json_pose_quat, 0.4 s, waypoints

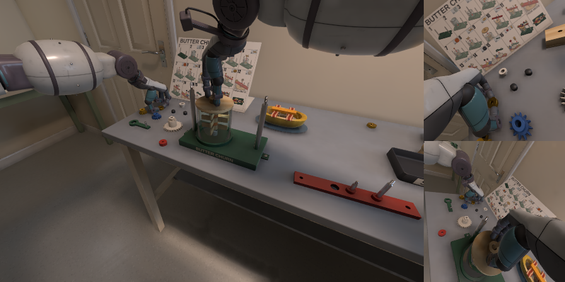R 693 251 175, 0 0 -100, 77 64 0, 40, tips 22 27 153, 34 88 155, 9 88 154. L 805 587 -1, 0 0 -100, -100 8 0, 11, tips 24 -35 133, 26 -78 135, 9 -56 78. Base. Camera 260 39 372, 71 36 -61, 45 -89 0
{"right": {"position": [0.693, 0.251, 0.175], "rotation": [0.001, 0.426, 0.905, -0.001], "gripper": 0.040, "thumb": [0.022, 0.027, 0.153], "index": [0.034, 0.088, 0.155], "middle": [0.009, 0.088, 0.154]}, "left": {"position": [0.805, 0.587, -0.001], "rotation": [0.000, -0.676, 0.737, 0.001], "gripper": 0.011, "thumb": [0.024, -0.035, 0.133], "index": [0.026, -0.078, 0.135], "middle": [0.009, -0.056, 0.078]}, "base": [0.000, 0.000, 0.000]}

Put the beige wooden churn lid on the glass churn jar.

{"right": {"position": [0.693, 0.248, 0.239], "gripper": 0.038, "thumb": [0.022, 0.028, 0.153], "index": [0.034, 0.087, 0.155], "middle": [0.009, 0.087, 0.154]}, "left": {"position": [0.805, 0.587, -0.002], "rotation": [0.000, -0.676, 0.737, 0.002], "gripper": 0.000, "thumb": [0.025, -0.041, 0.131], "index": [0.027, -0.072, 0.132], "middle": [0.009, -0.056, 0.079]}}
